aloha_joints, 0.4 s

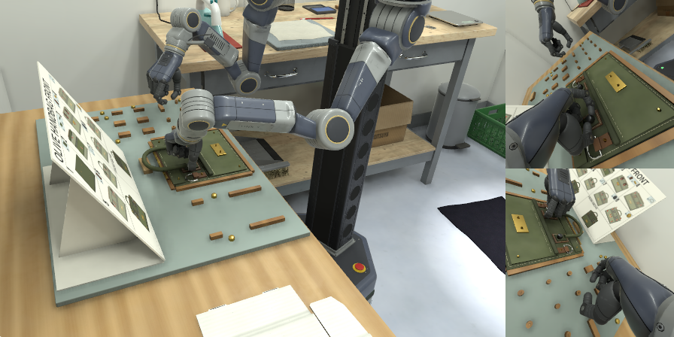R joints 74 17 -52 123 33 -98 -18, 400 -274 73, 0 0 -100, 96 26 0, 11, tips 17 28 106, 18 66 108, 6 43 74, -10 40 66, -22 39 59. L joints -1 53 -33 54 64 -94 -78, 511 -28 24, -1 0 -100, 34 94 -1, 1, tips 10 -35 107, 27 -57 108, 7 -45 70, -10 -42 62, -22 -41 56. Torso joints 554. Base. Camera 1077 735 640, -60 -58 -55, -72 70 4
[-0.014, 0.922, -0.583, 0.940, 1.109, -1.637, -1.355, 0.01, 0.010, -0.035, 0.107, 0.027, -0.057, 0.108, 0.007, -0.045, 0.070, -0.010, -0.042, 0.062, -0.022, -0.041, 0.056, 1.284, 0.300, -0.914, 2.153, 0.582, -1.712, -0.320, 0.11, 0.017, 0.028, 0.106, 0.018, 0.066, 0.108, 0.006, 0.043, 0.074, -0.010, 0.040, 0.066, -0.022, 0.039, 0.059, 0.554, 0.000, 0.000, 0.000]

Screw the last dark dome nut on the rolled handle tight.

[-0.014, 0.922, -0.583, 0.939, 1.109, -1.636, -1.355, 0.05, 0.008, -0.033, 0.106, 0.028, -0.062, 0.108, 0.007, -0.045, 0.069, -0.010, -0.042, 0.061, -0.022, -0.041, 0.055, 1.284, 0.300, -0.913, 2.153, 0.582, -1.712, -0.319, 0.12, 0.017, 0.028, 0.107, 0.018, 0.066, 0.108, 0.006, 0.043, 0.074, -0.010, 0.040, 0.065, -0.022, 0.039, 0.060, 0.554, 0.000, 0.000, 0.000]
